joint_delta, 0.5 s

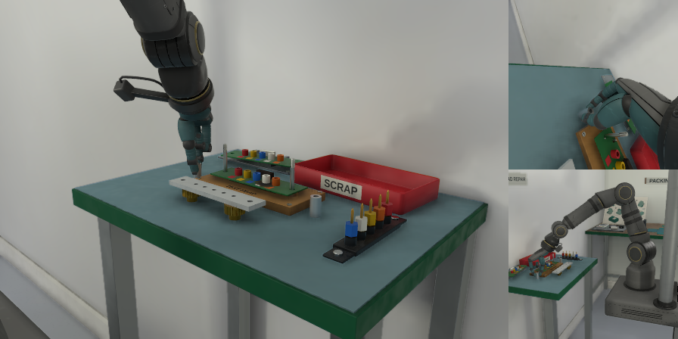R joints 23 15 49 114 -18 20 6, 478 196 24, 0 0 -100, 87 50 0, 2, tips 13 28 104, 14 49 105, 6 38 53. Torso joints 386. Base. Camera 39 -319 206, 72 64 -27, 67 -74 0

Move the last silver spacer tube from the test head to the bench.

R503499502500502501497502t500499500i500501500m500499501 B500500500
